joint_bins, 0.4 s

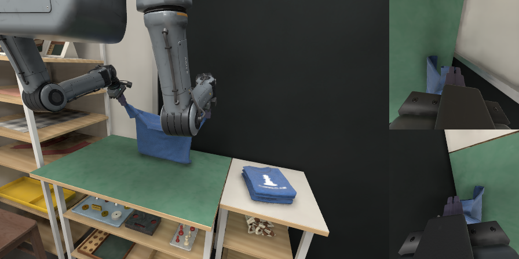R joints 5 6 -1 102 -17 -73 110, 566 -253 320, 55 0 -84, -84 0 -55, 3. L joints 5 -6 3 102 15 -73 70, 566 250 320, 55 0 -84, 84 0 55, 3. Torso joints 696. Base. Camera -373 -460 571, 91 26 -33, 30 -95 7

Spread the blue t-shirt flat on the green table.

100 136 121 134 136 146 132 2 100 120 134 134 121 146 125 0 128 128 128 128
